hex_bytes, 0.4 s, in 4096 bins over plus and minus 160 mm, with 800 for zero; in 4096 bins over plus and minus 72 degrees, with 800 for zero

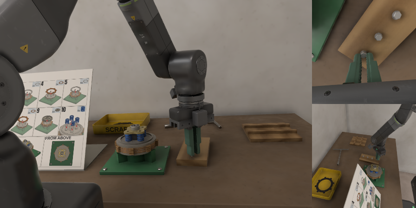R 79 270 638, 0 100 0, 88 0 48, 9. Base. Camera 1128, -2 21 98, 100 8 0

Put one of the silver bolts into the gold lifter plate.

7FF80073C800800800FFF800800800
